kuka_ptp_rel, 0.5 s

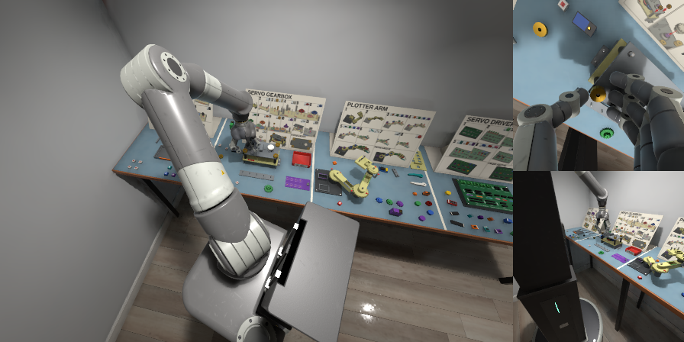R joints 26 47 -45 108 31 52 22, 308 -465 117, -2 -2 -100, -65 -76 3, 29, tips 0 -27 175, 30 25 178, 0 25 178, -30 25 178. Torso joints 866. Base. Head -64 56. Camera -29 93 873, 25 -50 -83, -90 -44 0

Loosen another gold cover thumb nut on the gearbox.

PTP_REL {A1 -7.74, A2 9.78, A3 -13.44, A4 -1.87, A5 8.74, A6 13.44, A7 46.79}
GRIP(29.1)
